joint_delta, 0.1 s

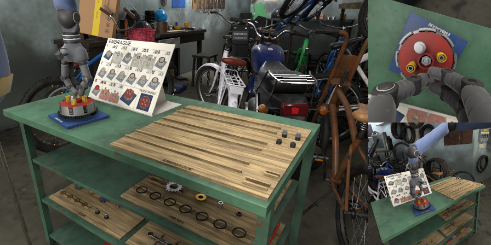R joints 96 1 -118 82 -63 9 91, 774 158 107, 1 1 -100, 16 99 1, 0, tips 0 -13 176, 15 6 176, -15 9 176. Torso joints 780. Base. Camera -170 -511 403, 90 24 -37, 25 -97 0

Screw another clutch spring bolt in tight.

R476502517485483485592500t500510497i500497498m500499501 T508
